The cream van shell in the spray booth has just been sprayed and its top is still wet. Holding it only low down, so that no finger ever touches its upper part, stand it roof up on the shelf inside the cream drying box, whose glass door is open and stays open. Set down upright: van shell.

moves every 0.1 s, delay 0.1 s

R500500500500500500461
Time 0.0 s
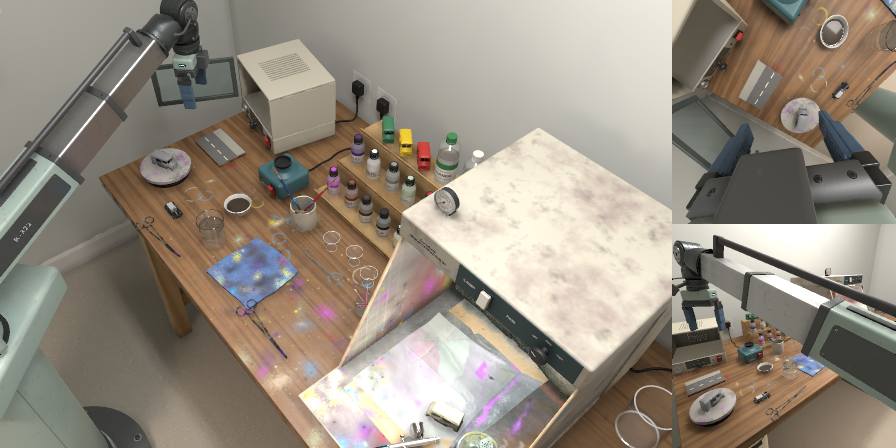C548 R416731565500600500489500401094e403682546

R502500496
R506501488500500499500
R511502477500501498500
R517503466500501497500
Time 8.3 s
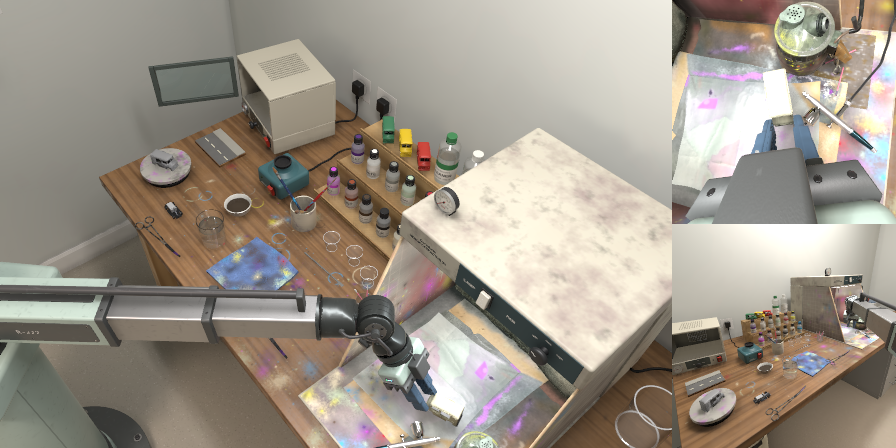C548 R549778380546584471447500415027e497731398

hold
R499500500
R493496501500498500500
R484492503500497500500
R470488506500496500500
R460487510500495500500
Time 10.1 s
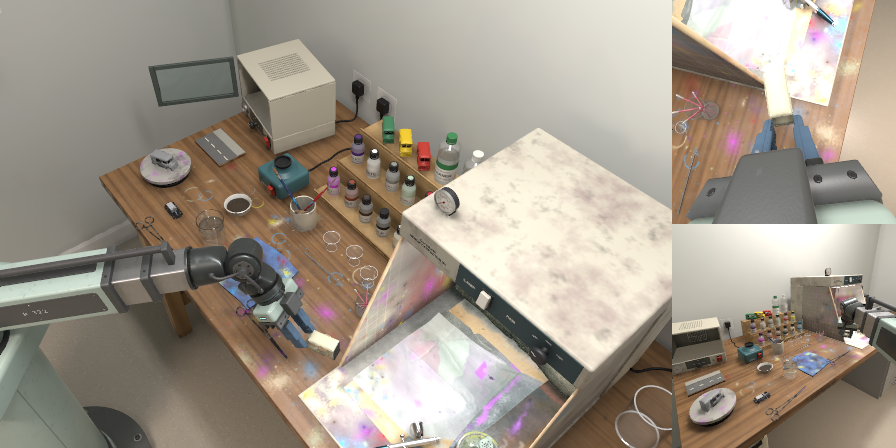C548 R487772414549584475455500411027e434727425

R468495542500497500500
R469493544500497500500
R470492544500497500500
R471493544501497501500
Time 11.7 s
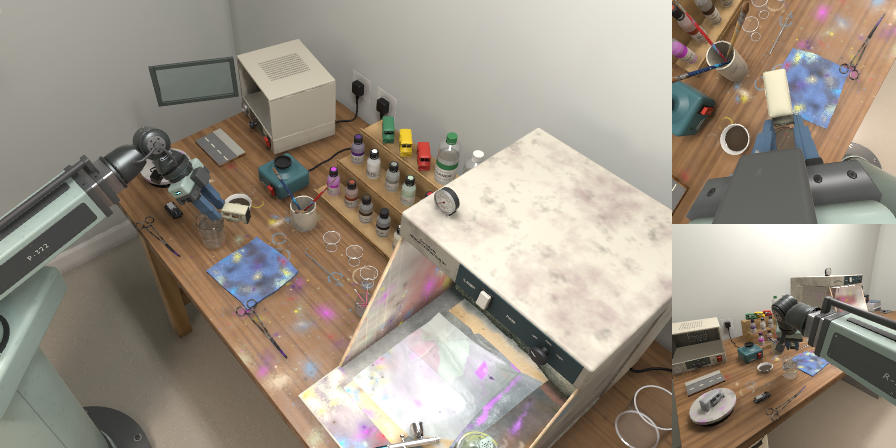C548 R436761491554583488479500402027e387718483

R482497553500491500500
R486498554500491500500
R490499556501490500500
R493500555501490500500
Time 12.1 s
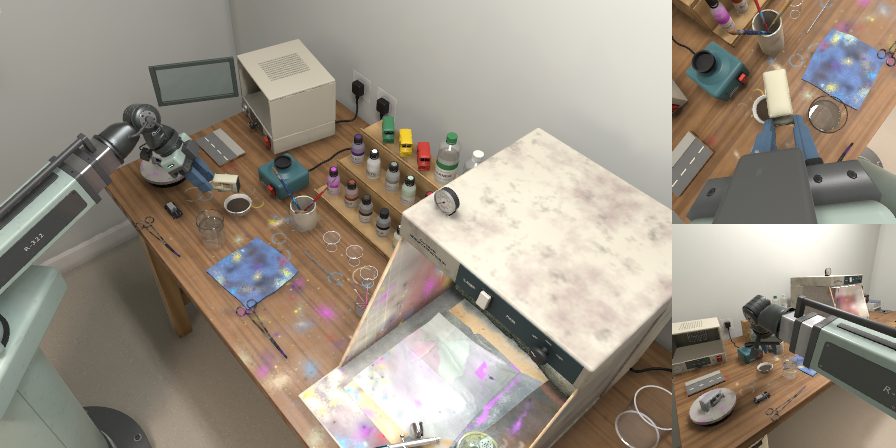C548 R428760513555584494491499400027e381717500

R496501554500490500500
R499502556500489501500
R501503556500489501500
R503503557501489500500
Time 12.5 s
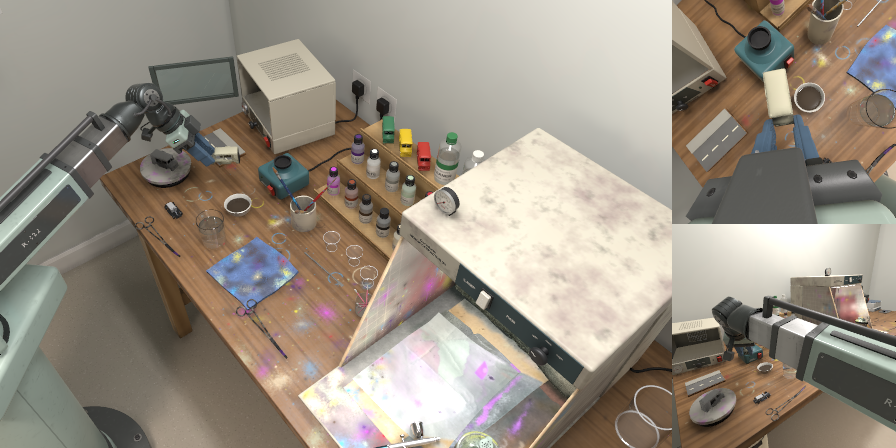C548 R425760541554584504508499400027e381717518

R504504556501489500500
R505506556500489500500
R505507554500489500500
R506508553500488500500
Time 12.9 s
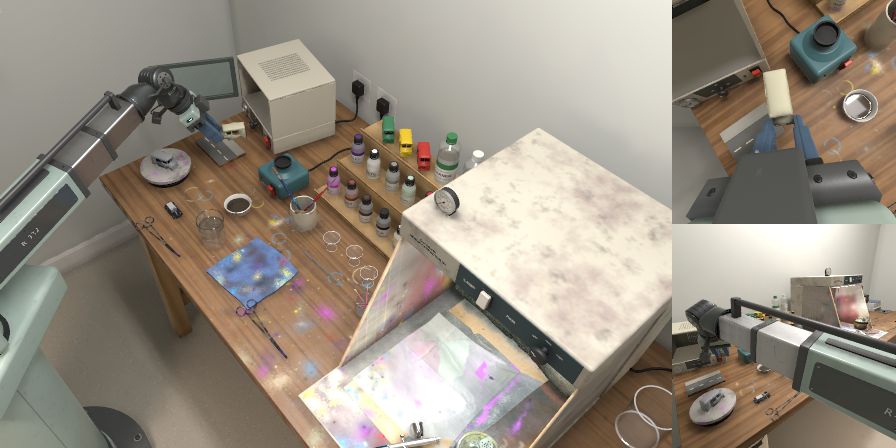C548 R427761562553584512523499403027e385718537

R506510551501488500500
R505511548501489500500
R502508535500492500500
R501506524500494500500
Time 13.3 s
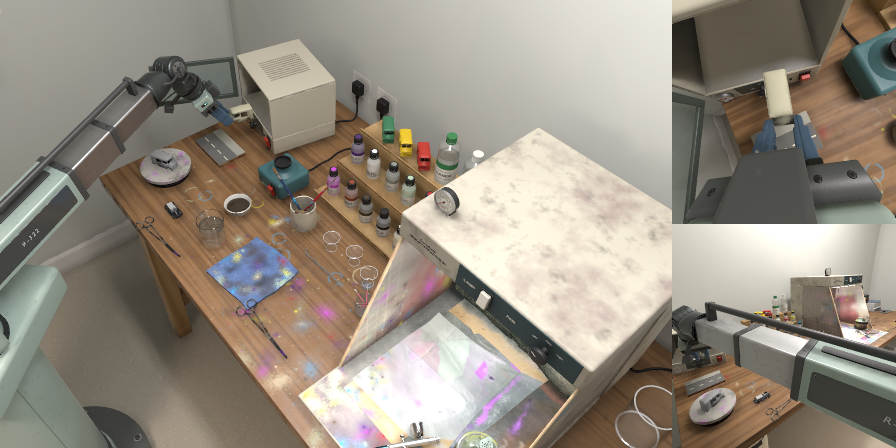C548 R430766588550584522541500409027e390721553

R500504512
hold
hold
hold
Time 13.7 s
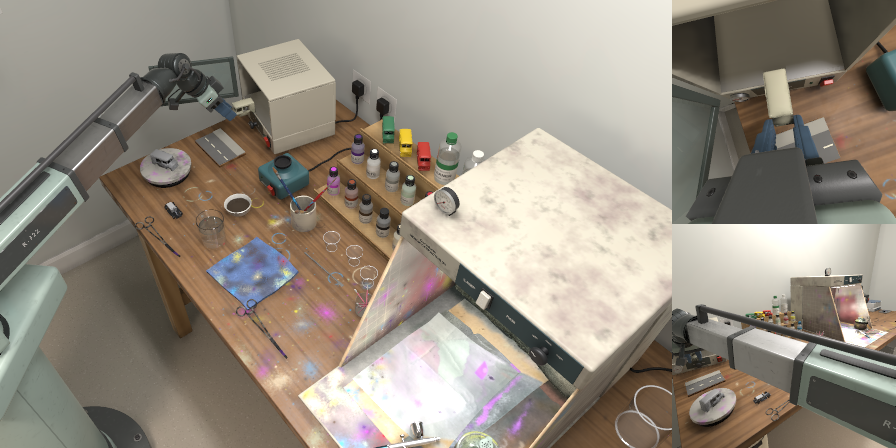C548 R430768594548584525546500411027e391723558

hold
R506501502
R512502505
R520504510
R526505513500500499500
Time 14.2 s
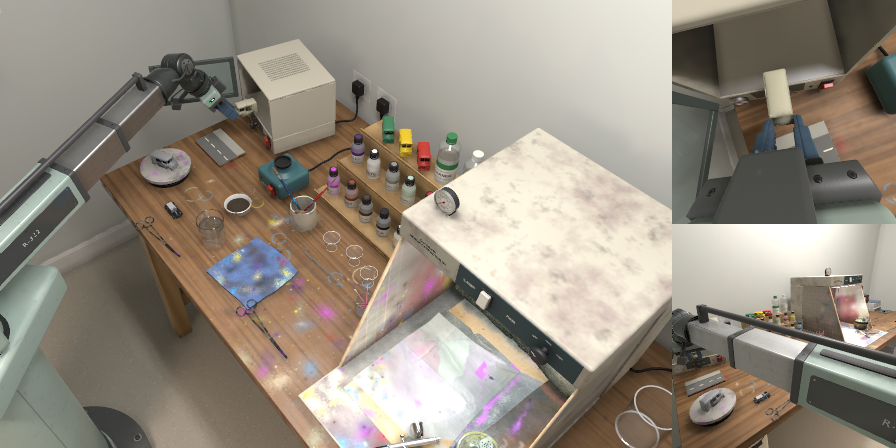C548 R433768595548584525546500411027e393723559

R532507516
R534509516501500499500
R527509513
R519508509
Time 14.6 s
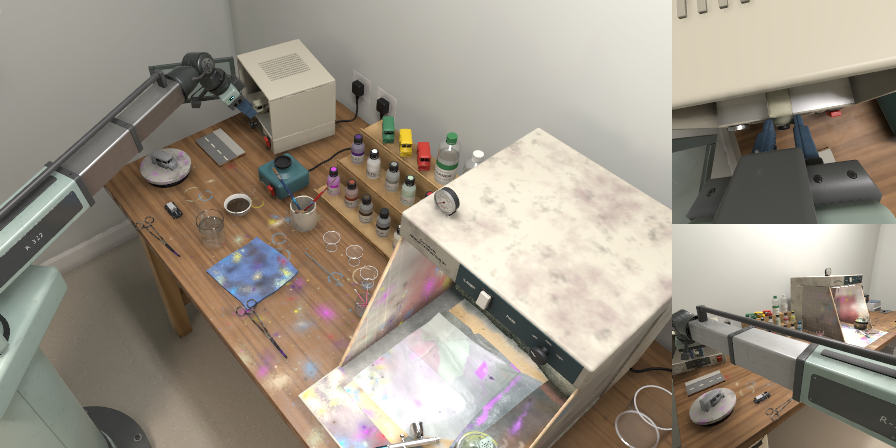C548 R446771601549583525546500411027e405726566

R512506506
R506504503
R502502501
hold
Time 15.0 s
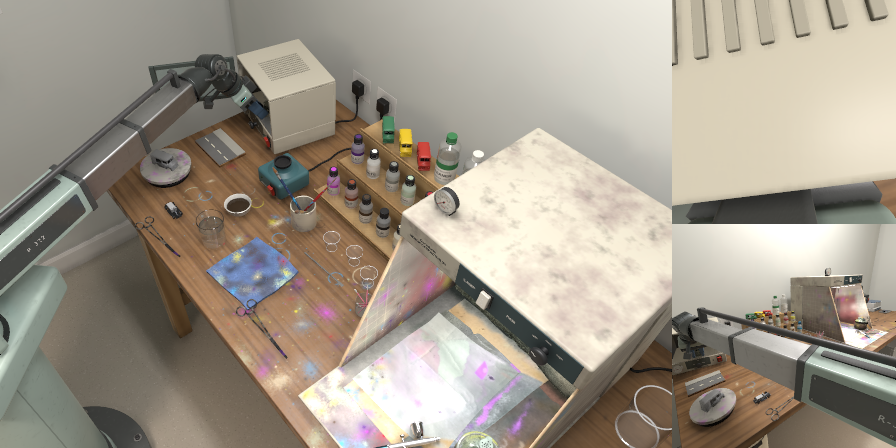C548 R452774604549583525546500411027e410728568

hold
R500501500500500500519
hold
hold
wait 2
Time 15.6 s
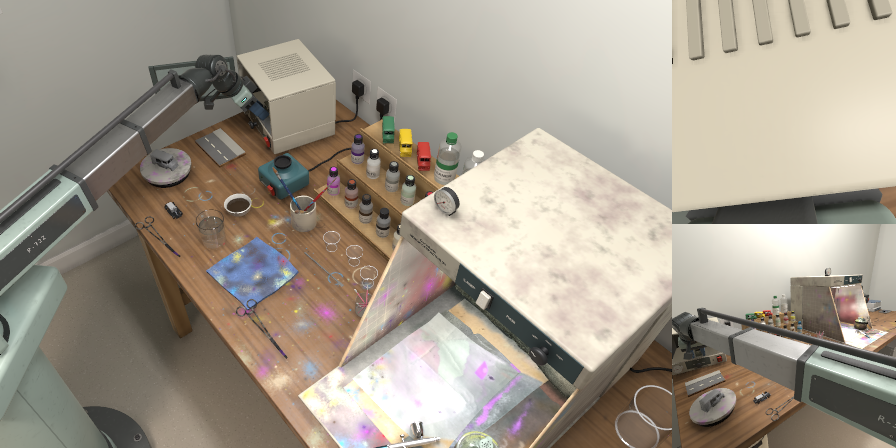C548 R452774604550583525546500411040e410729568

hold
R497499499
R492496496
R484492492
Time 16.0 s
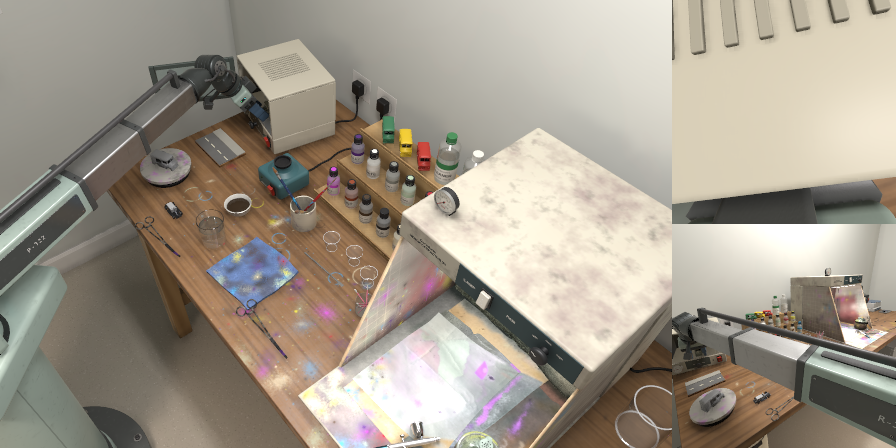C548 R451774604549583525546500411046e410728568

R475487487
R468482484
R466479482
R465476482
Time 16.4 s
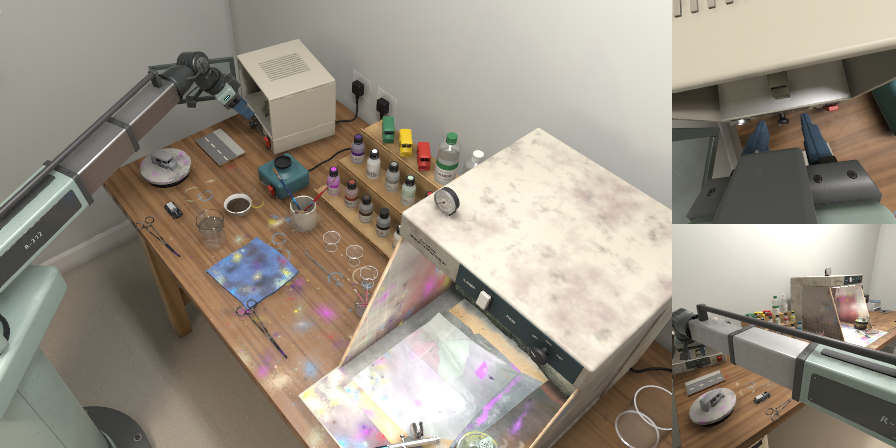C548 R439768598550583525546500411046e401724563

R470477484
R475481487
R483485491
R491492495
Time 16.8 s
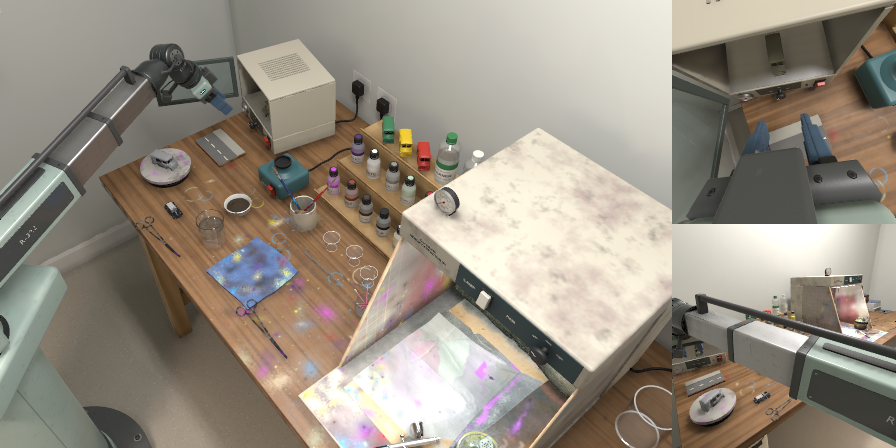C548 R427758592550583525546500411046e388716556

hold
hold
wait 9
R500499500
hold
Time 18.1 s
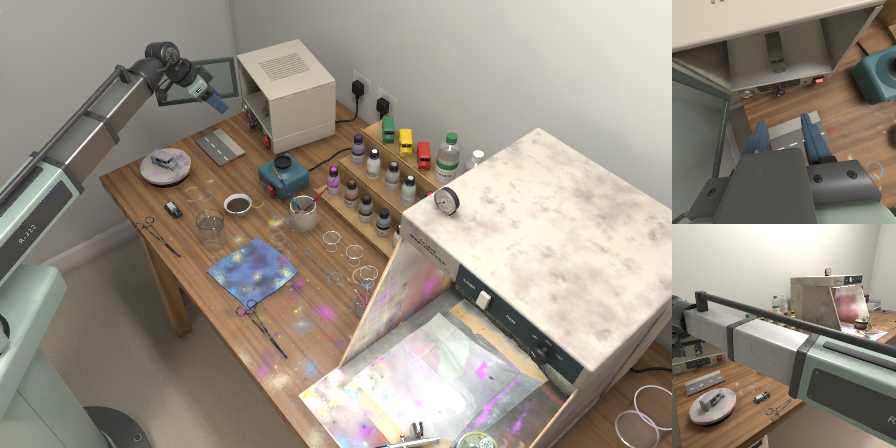C548 R425757591549583525546500411046e386714555

hold
hold
hold
hold
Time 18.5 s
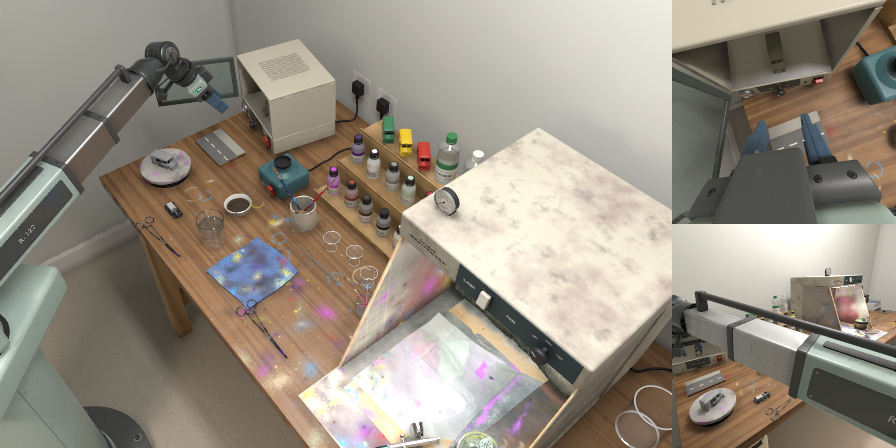C548 R425757591550583525546500411046e386714555

done
